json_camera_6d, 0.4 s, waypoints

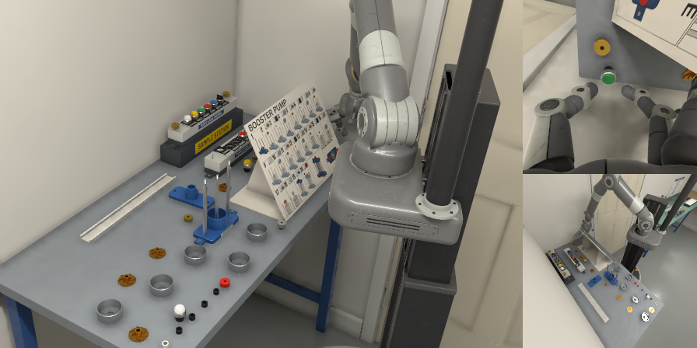R 312 -139 2108, 2 65 76, -93 -27 26, 38, tips 0 -32 176, 30 124 157, 0 30 178, -30 123 159. Base. Camera 1903, 6 -85 -53
{"arm": {"position": [0.312, -0.139, 2.108], "rotation": [-0.371, 0.708, -0.601, -0.928, -0.267, 0.258], "gripper": 0.038, "thumb": [0.000, -0.032, 0.176], "index": [0.030, 0.124, 0.157], "middle": [0.000, 0.030, 0.178], "ring": [-0.030, 0.123, 0.159]}, "base": [0.000, 0.000, 0.000]}

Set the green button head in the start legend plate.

{"arm": {"position": [0.311, -0.112, 2.123], "rotation": [-0.374, 0.708, -0.599, -0.927, -0.270, 0.259], "gripper": 0.038, "thumb": [0.000, -0.032, 0.176], "index": [0.030, 0.124, 0.157], "middle": [0.000, 0.030, 0.178], "ring": [-0.030, 0.125, 0.157]}, "base": [0.000, 0.000, 0.000]}
